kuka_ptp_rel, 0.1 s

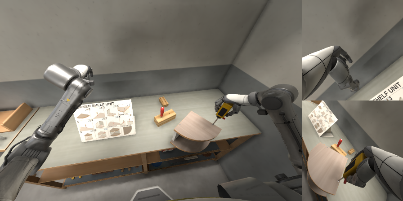R joints -8 51 28 131 75 -87 -10, 440 -474 347, 4 2 -100, 86 50 4, 35, tips 14 23 134, 25 74 135, 8 75 135, -12 71 131. L joints 38 36 -22 122 11 -89 35, 691 255 467, 42 13 -90, -91 9 -41, 42, tips 12 -11 131, 16 -91 132, 7 -47 80, -11 -44 71. Torso joints 929. Base. Head -9 45. Camera 132 -11 811, 70 -11 -70, -16 -99 0

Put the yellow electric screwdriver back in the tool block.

R: GRIP(20.2)
L: GRIP(42.2)
